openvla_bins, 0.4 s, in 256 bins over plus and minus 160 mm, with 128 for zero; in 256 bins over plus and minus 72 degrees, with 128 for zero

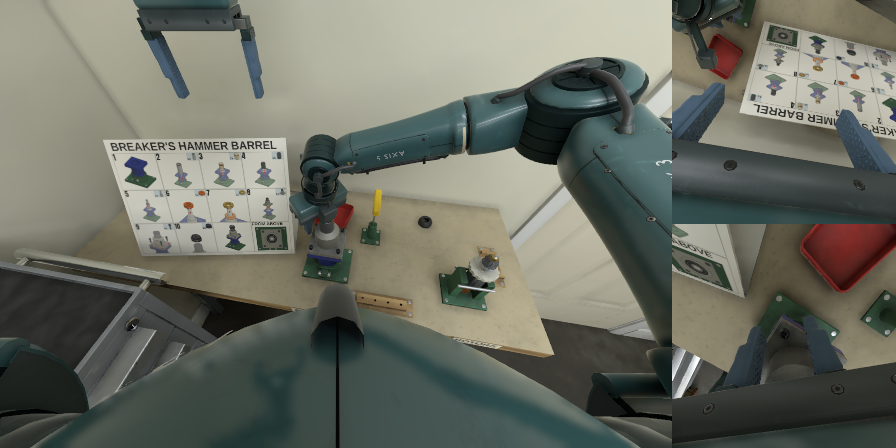R -46 0 550, -11 50 86, 82 -44 36, 38. L -182 -212 359, 0 64 77, -100 0 0, 110. Base. Head 0 50. Camera 545, 0 -64 -77

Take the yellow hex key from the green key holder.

132 104 108 126 113 107 89 128 128 128 128 128 128 255 128 128 128 128 128
